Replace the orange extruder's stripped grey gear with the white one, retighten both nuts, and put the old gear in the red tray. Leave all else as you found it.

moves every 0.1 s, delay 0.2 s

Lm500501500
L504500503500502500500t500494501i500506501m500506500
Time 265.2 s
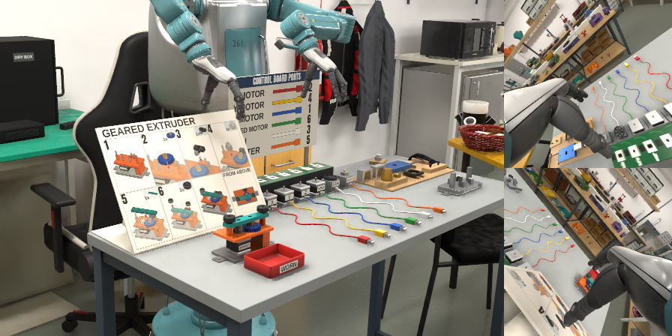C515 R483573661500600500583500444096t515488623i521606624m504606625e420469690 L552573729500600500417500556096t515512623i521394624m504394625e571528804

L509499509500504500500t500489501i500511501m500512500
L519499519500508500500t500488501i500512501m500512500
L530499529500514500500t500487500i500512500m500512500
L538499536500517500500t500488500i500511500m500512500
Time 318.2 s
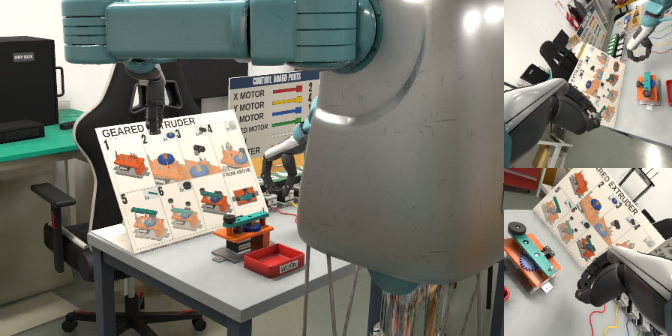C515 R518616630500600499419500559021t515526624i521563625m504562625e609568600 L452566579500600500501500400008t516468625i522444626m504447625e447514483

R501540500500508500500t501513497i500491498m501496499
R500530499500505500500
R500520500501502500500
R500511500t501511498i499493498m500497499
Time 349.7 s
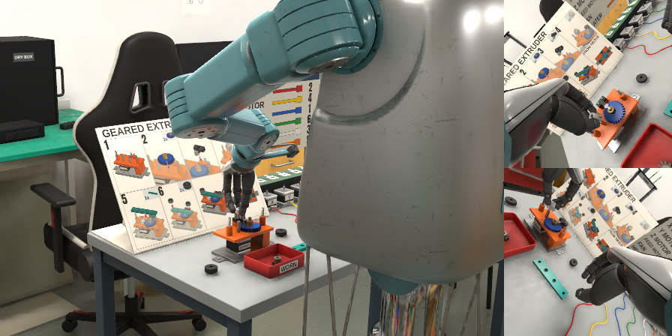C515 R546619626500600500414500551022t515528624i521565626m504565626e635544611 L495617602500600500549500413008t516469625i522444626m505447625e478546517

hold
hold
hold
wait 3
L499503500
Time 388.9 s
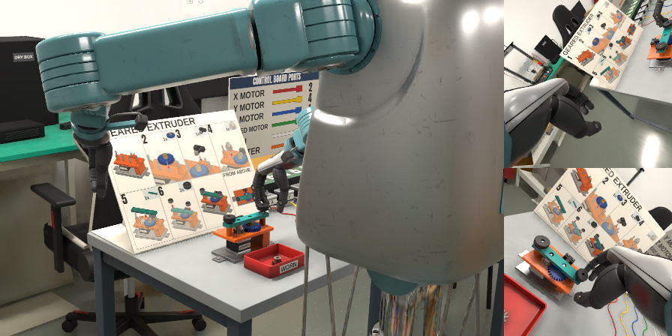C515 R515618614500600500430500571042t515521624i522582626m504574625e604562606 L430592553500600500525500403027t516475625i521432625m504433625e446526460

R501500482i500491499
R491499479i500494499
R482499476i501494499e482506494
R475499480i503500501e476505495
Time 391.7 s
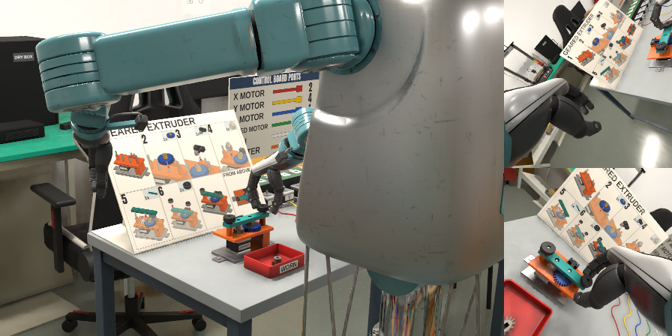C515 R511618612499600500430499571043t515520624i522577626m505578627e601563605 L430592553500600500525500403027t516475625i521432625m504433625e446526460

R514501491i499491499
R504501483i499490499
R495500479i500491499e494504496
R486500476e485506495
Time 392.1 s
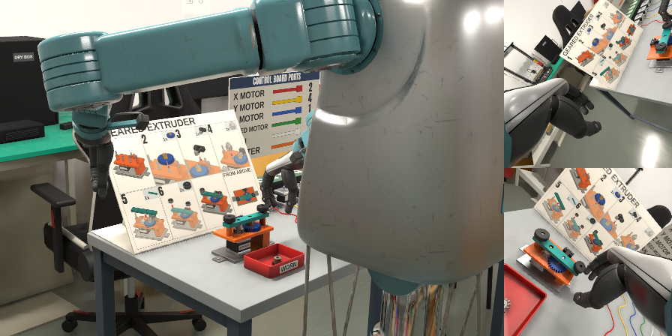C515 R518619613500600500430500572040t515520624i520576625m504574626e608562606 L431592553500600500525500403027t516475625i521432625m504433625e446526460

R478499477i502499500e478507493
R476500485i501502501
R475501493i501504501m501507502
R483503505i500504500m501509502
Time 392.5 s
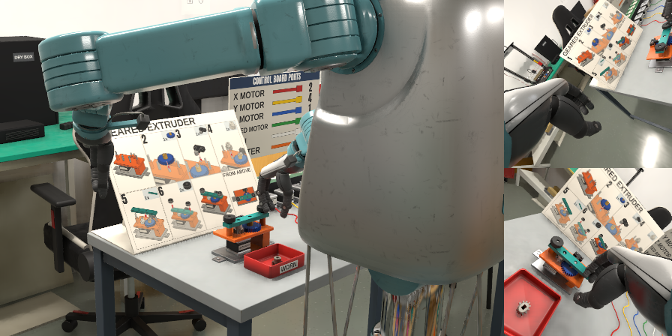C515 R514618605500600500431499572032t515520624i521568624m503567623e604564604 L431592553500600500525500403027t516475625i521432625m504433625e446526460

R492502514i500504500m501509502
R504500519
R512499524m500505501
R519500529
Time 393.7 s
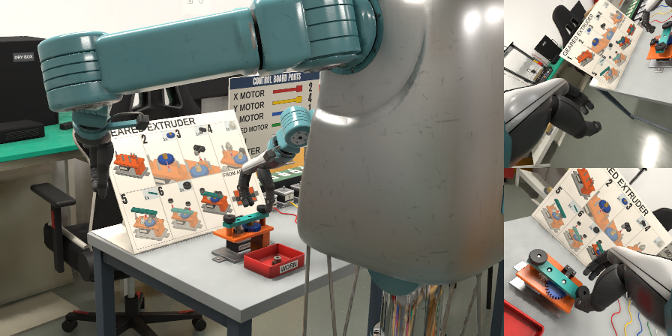C515 R503618614500600500430500571043t512516624i521574625m504574625e595562605 L431592553500600500525500403027t516475625i521432625m504433625e446526460

R522500509
R515500512m500499500
R508501506m500495499
Rm500494499
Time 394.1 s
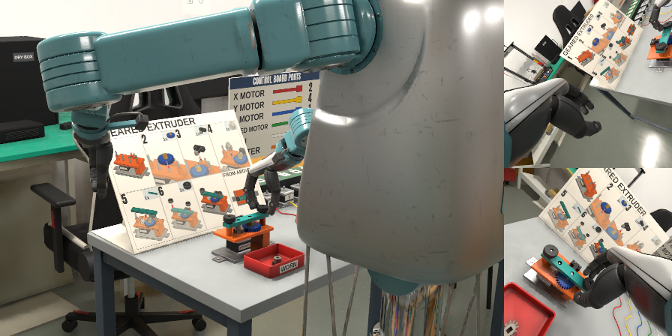C515 R510619611499600500430499571040t515521624i521574625m504578626e599563604 L430592553500600500525500403027t516475625i521432625m504433625e446526460

R502501500i500497500m500494499
Rm500493499
R507501504m500493499
R515501512i499497500m500493498
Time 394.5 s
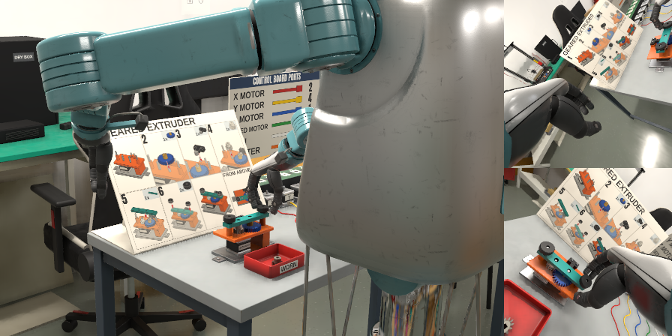C515 R510619612499600500430499571040t516521624i521575625m504576626e600563605 L430592553500600500525500403027t516475625i521432625m504433625e446526460

R511501518i499495500m500494498
R494501521m500500499
R475500510i500498500m500503501e475497501
R466500489i500501500m500504501
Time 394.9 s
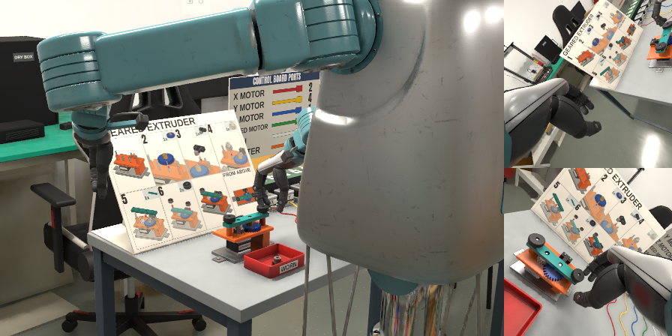C515 R513619617500600500430500571035t516521624i521572626m504569624e604562606 L431592553500600500525500403027t516475625i521432625m504433625e446526460

R476500473i500502500
R494499466
R514501479
R522500501
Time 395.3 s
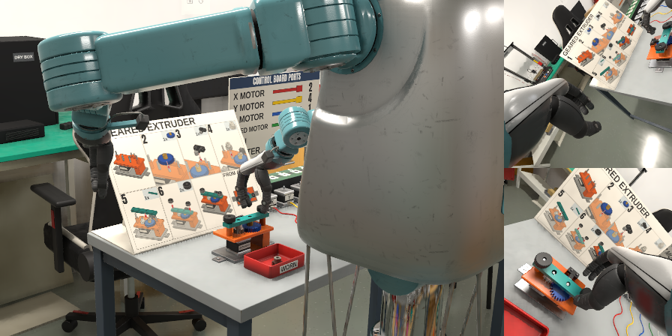C515 R503619612500600500430500571040t514518624i521573626m504573625e594562605 L430592553500600500525500403027t516475625i521432625m504433625e446526460

R524500517
R525501523
R513501521m499495499
R494502522i499495499
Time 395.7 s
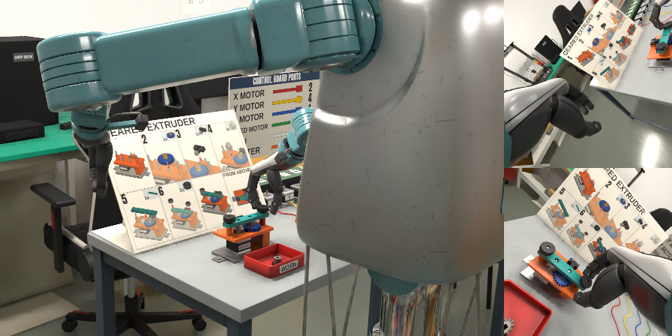C515 R511619613499600500430499571041t515520624i522576626m504576626e600563605 L430592553500600500525500403027t516475625i521432625m504433625e446526460

R475500511e475497501
R467500489
R476499472
R494499465i500501500
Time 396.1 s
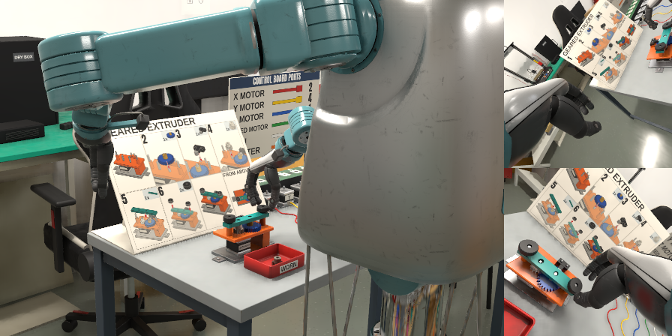C515 R508619619500600500430500572040t512518624i521573625m504573625e599561607 L431592553500600500525500403027t516475625i521432625m504433625e446526460

R513501479t504505500
R522500501t501501500
R523500519
R524501530m500498500
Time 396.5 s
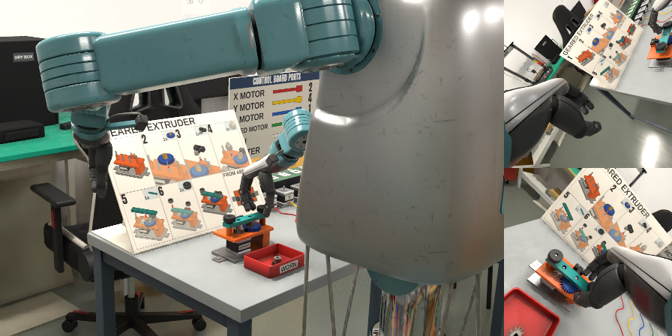C515 R507619609500600500430500571038t515520624i521573625m504574625e596564603 L430592553500600500525500403027t516475625i521432625m504433625e446526460

R512502520m500496499
R492502502i500498500m500499500e490499501
R481501491
R487500494
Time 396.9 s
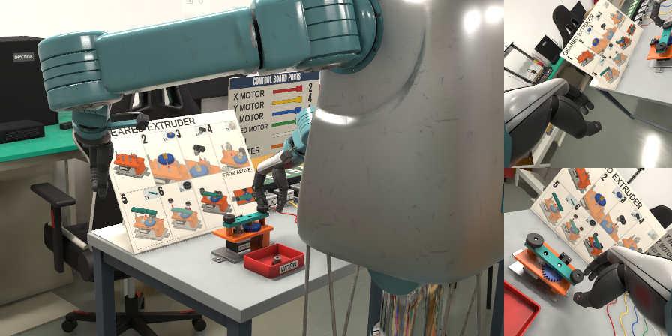C515 R513619617500600500430500571038t515520624i521574625m504573625e603562606 L431592553500600500525500403027t516475625i521432625m504433625e446526460

hold
R501500500
hold
hold
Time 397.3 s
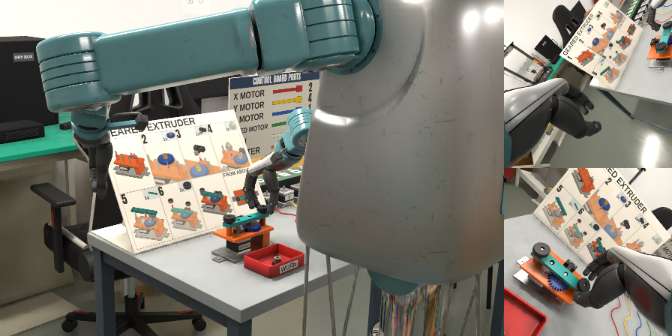C515 R508620615500600500430500571038t515520624i521573625m504573625e598562606 L430592553500600500525500403027t516475625i521432625m504433625e446526460

hold
hold
hold
Rt500505500i500495500m500495500
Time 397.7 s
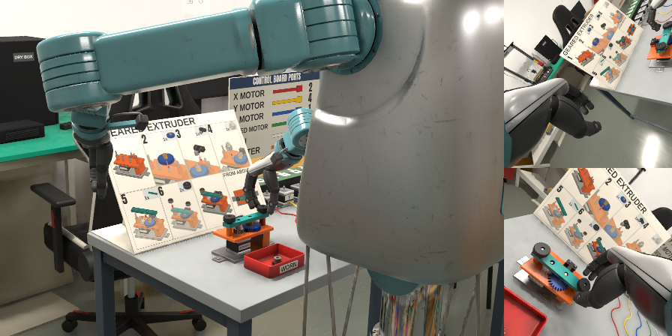C515 R508620614500600500430500571038t515520624i521573625m504573625e598562606 L430592553500600500525500403027t516475625i521432625m504433625e446526460

hold
Ri500495500m500495500
Rt500504500i500495500m500495500
Rt499504500i500495500m500495500
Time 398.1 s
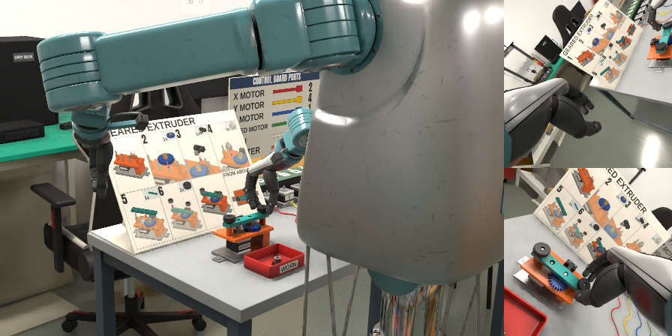C515 R508620614500600500430500571030t516524624i521569625m504569625e598562606 L430592553500600500525500403027t516475625i521432625m504433625e446526460

Rt499504500i500495500m500495500
Rt500499500i500497500m500495500
Rt500505499i500497499m500499499
Rt501513496i500493497m500497498
Rt502521494i499488496m500495497
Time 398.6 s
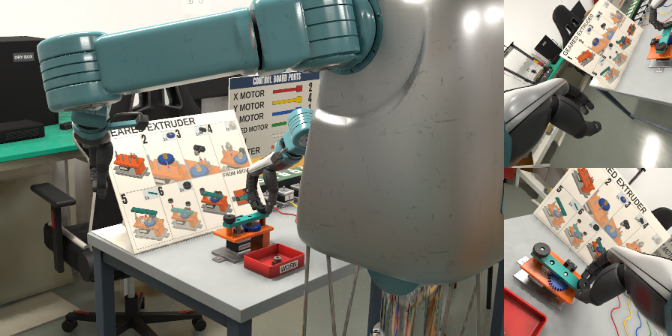C515 R508619615500600500430500571023t515526625i521564626m504563626e598562606 L430592553500600500525500403027t516475625i521432625m504433625e446526460

R500500500500513500500t502521493i499487496m500494497
R500500501500535500500t501514497i499491498m501496499
R500500501500551500500e463517474
R500500501500557499500t504516496i499491497m500494498
R501500500501545499500t506518494i499490496m500493497
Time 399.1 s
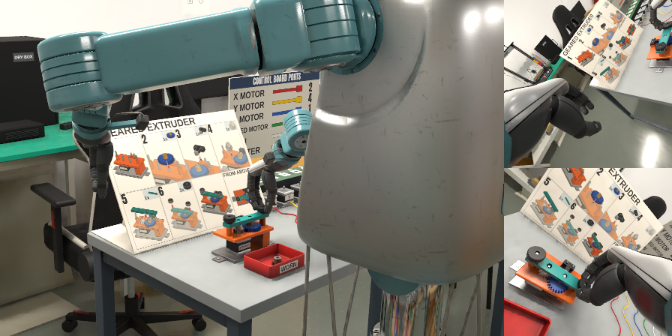C515 R508620614499600499448500585020t514529624i521563625m504564625e594565602 L431592553500600500525500403027t516475625i521432625m504433625e446526460

R502500499501523499500t508521493i499489496
Rm500491497
Rt510519494
hold
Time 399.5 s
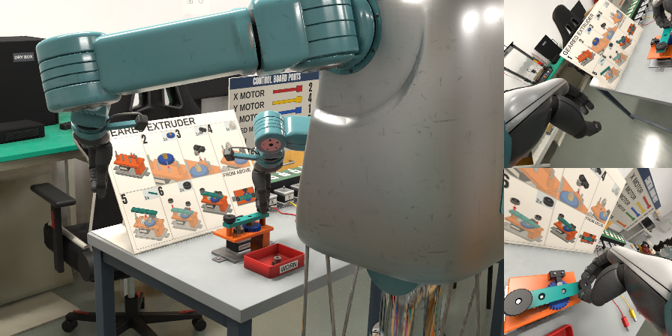C515 R508620615500600500505500600020t510529624i521563625m504565625e580569592 L430592553500600500525500403027t516475625i521432625m504433625e446526460

Rt508514496i499492497m500493497
Rt502505499i500497499m500498499
R502500500500501500500t499500500i500501500m500501500
Rt500499500m500502500
R501499500t501498500i499502500m500502500
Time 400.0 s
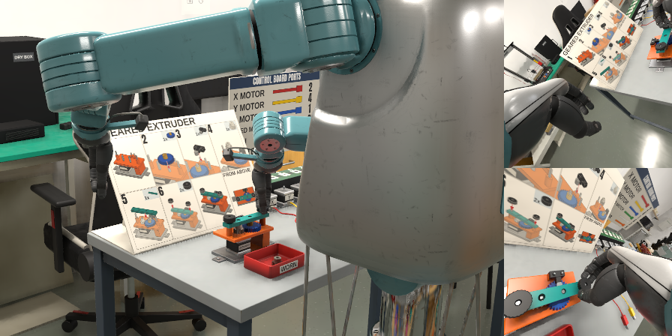C515 R508620615500600500506500600020t510529624i522563625m504565625e580569592 L430592553500600500525500403027t516475625i521432625m504433625e446526460

R501492500499498500500t501498500i499502500m500503500
R500483500499497500500t501495500i500505500m500505500
R501470499500492500500t503494500i500508500m500506500
R502460497500486500500i500506500e511489519
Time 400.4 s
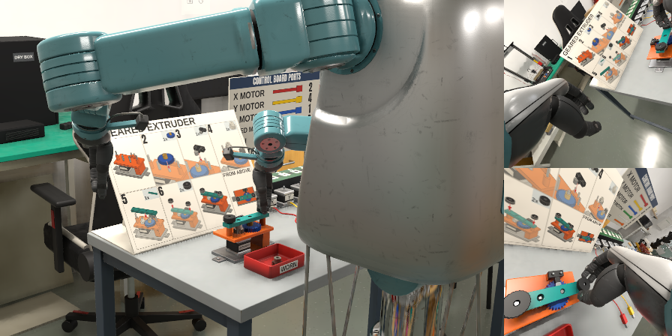C515 R508618615500600500506500600025t510527624i522566625m504568626e580569592 L430592553500600500525500403027t516475625i521432625m504433625e446526460

R505458495500482500500t503497500
R507461493500481500500
R509466490500480499500t502499500
R511470488500480499500
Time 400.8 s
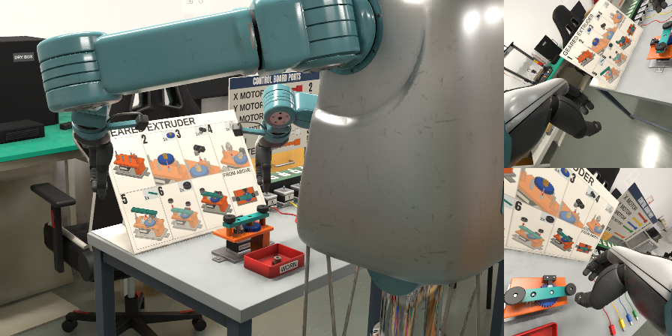C515 R509604613499600500489500599037t513521624i522573625m503573626e585565599 L430592553500600500525500403027t516475625i521432625m504433625e446526460

R514476485499481500500
R516480483499482500500
R514487485500486500500
R510492489500491499500
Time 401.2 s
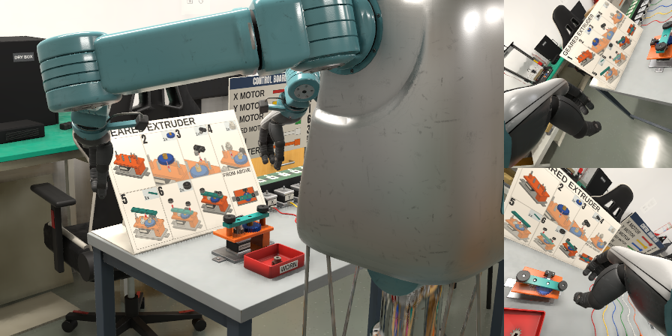C515 R514591609499600500461499592038t515520624i522573625m503574626e592562605 L430592553500600500525500403027t516475625i521432625m504433625e446526460

R505497494499495499500e506496504
hold
R500500500500500500500
hold
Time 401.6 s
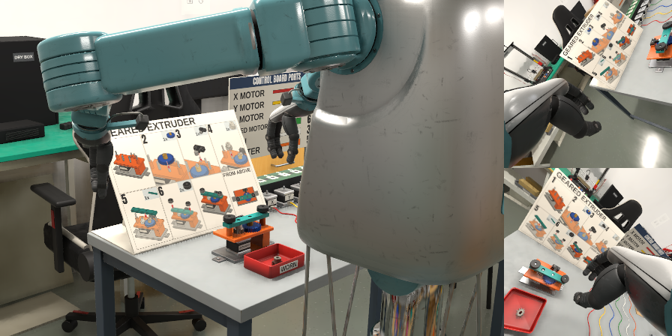C515 R519587604500600500448500585038t515520624i522573625m503574626e597560607 L430592553500600500525500403027t516475625i521432625m504433625e446526460

hold
hold
hold
hold
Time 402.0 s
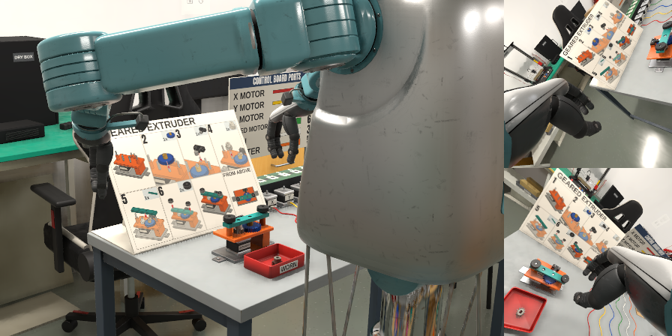C515 R519587604500600500448500585038t515520624i522573625m503574626e598560607 L430592553500600500525500403027t516475625i521432625m504433625e446526460

hold
hold
hold
hold
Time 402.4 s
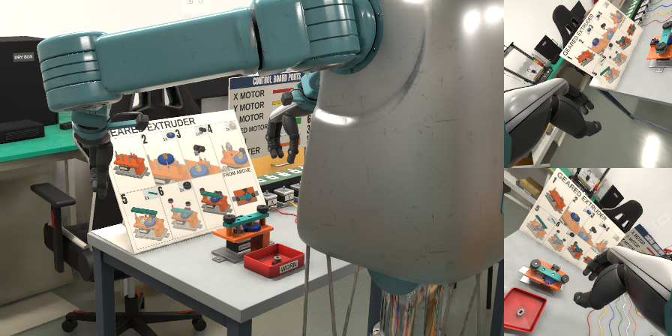C515 R519587604500600500448500585038t515520624i522573625m503574626e598560607 L430592553500600500525500403027t516475625i521432625m504433625e446526460

done
